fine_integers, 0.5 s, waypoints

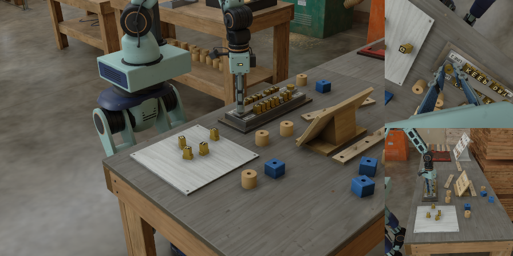R 391 130 66, 0 0 -100, -76 65 0, 26. Base. Camera 1372 -797 704, -71 53 -47, 62 78 -7
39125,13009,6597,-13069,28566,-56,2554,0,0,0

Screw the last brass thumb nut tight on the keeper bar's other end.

39174,12948,6596,-13121,28537,-58,3770,7,3,-1
